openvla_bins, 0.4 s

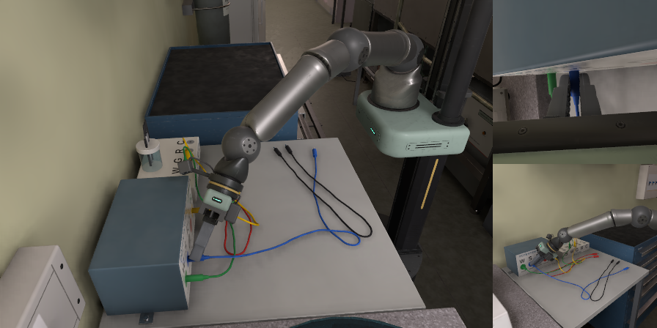R -93 169 691, -37 92 -13, -3 13 99, 10. Camera 587, -3 -82 -57

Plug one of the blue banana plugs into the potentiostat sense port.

130 129 127 129 128 127 59
